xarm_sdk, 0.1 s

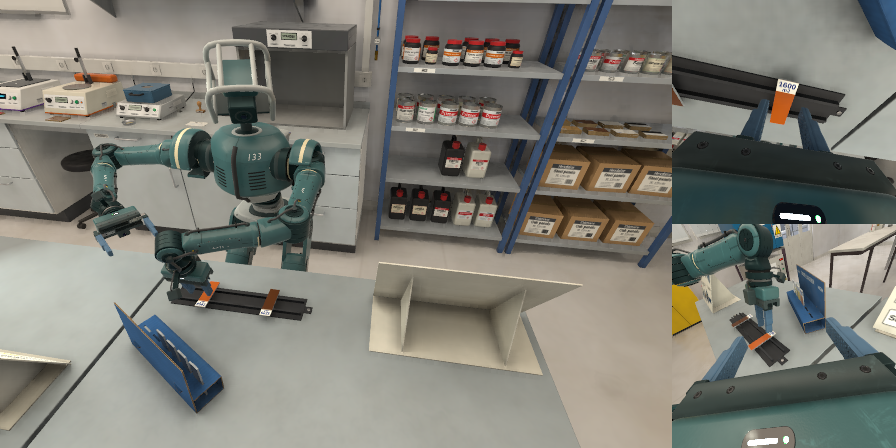R 442 -184 168, 52 82 -22, 84 -54 0, 110. L 478 19 60, -28 -2 -96, 6 -100 1, 42. Base. Camera 1051 521 751, -81 -16 -57, -21 98 2
right.set_servo_cartesian([442.0, -183.9, 167.8, 179.3, -77.5, 58.2])
right.set_gripper_position(850)
left.set_servo_cartesian([478.2, 19.5, 60.2, 179.6, 16.2, 3.1])
left.set_gripper_position(325)
base.move(0.0, 0.0, 0.0)

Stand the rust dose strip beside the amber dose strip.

right.set_servo_cartesian([441.9, -183.9, 168.0, 179.4, -77.5, 58.1])
left.set_servo_cartesian([478.3, 19.6, 57.9, 179.6, 16.1, 3.1])
base.move(-0.1, 0.0, 0.0)
